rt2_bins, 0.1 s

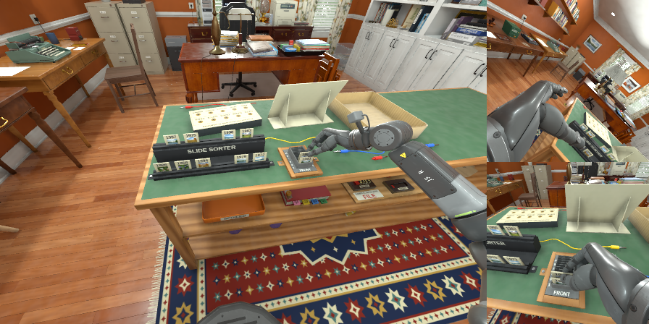R 539 -335 79, 10 59 -80, 98 -18 -1, 0, tips 16 38 125, 17 55 126, 6 45 63, -10 43 55, -22 42 50. L 325 369 336, 71 -67 -20, -69 -73 0, 96, tips 15 12 123, 21 -106 124, 4 -106 125, -13 -107 122, -28 -104 102. Base. Head -10 37. Camera 126 -16 482, 70 -14 -70, -18 -98 2

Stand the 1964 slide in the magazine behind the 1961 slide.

0 128 129 130 128 128 128 255 128 128 128 128 129 128 128 128 128 128 128 128 128 128 128 128 128 128 128 128 128 0 128 128 128 128 128 128 128 128 128 128 128 128 128 128 128 128 128 128 128 128
